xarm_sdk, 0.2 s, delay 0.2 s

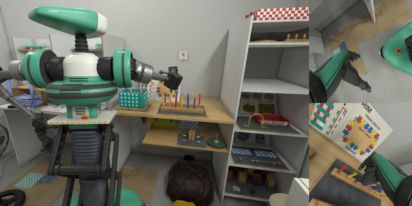R 595 -521 955, 0 0 -100, 98 -20 0, 7, tips 15 31 124, 15 63 126, 7 44 74, -10 40 66, -22 39 59. L 146 365 639, -50 2 -87, -87 0 50, 96, tips 15 12 123, 21 -106 124, 4 -106 125, -13 -107 122, -28 -104 102. Base. Camera -808 -331 1281, 95 -3 -30, -3 -100 0
right.set_servo_cartesian([595.5, -521.1, 954.8, -179.9, 0.1, 78.2])
right.set_gripper_position(64)
right.move_thumb(14.9, 30.9, 124.5)
right.move_index(15.2, 62.6, 125.8)
right.move_middle(6.7, 43.5, 73.6)
right.move_ring(-9.8, 40.1, 65.8)
right.move_little(-21.6, 39.3, 59.3)
left.set_servo_cartesian([146.0, 364.8, 639.2, 149.9, 0.7, -90.5])
left.set_gripper_position(850)
left.move_thumb(15.1, 12.0, 123.1)
left.move_index(21.1, -105.7, 124.2)
left.move_middle(4.0, -106.2, 125.3)
left.move_ring(-12.5, -106.9, 121.6)
left.move_little(-28.1, -104.4, 102.2)
base.move(0.0, 0.0, 0.0)

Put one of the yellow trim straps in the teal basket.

right.set_servo_cartesian([594.3, -520.0, 936.0, -179.8, 0.1, 78.1])
right.set_gripper_position(65)
right.move_thumb(14.8, 30.7, 124.6)
right.move_index(14.8, 62.4, 125.8)
right.move_middle(6.6, 43.5, 73.5)
right.move_ring(-9.9, 40.1, 65.7)
right.move_little(-21.0, 39.6, 58.6)
left.set_servo_cartesian([145.9, 364.7, 639.2, 149.9, 0.7, -90.6])
